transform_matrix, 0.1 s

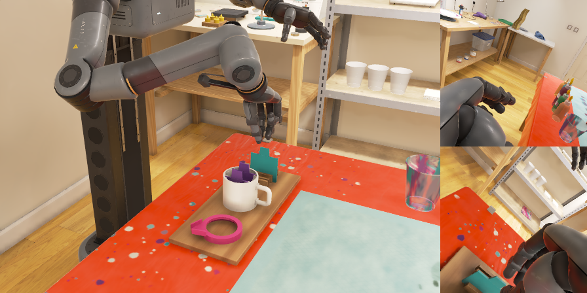R 500 -238 137, 13 -1 -99, 2 100 0, 9, tips 17 34 123, 25 59 125, 6 59 125, -13 40 67. L 482 107 283, 47 -69 -56, -81 -58 4, 96, tips 17 13 122, 29 -106 123, 6 -107 125, -18 -107 121. Base. Camera 853 -1152 587, -40 80 -44, 89 45 1
right matrix: -0.991 0.024 0.129 0.500 0.023 1.000 -0.006 -0.238 -0.129 -0.003 -0.992 0.137; gripper: 0.009; thumb: 0.017 0.034 0.123; index: 0.025 0.059 0.125; middle: 0.006 0.059 0.125; ring: -0.013 0.040 0.067
left matrix: 0.349 -0.812 0.467 0.482 -0.437 -0.582 -0.685 0.107 0.829 0.035 -0.559 0.283; gripper: 0.096; thumb: 0.017 0.013 0.122; index: 0.029 -0.106 0.123; middle: 0.006 -0.107 0.125; ring: -0.018 -0.107 0.121
base: 0.000 0.000 0.000

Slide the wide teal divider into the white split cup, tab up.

right matrix: -0.991 0.023 0.131 0.500 0.023 1.000 -0.006 -0.235 -0.131 -0.003 -0.991 0.137; index: 0.024 0.059 0.125
base: 0.000 0.000 -0.001
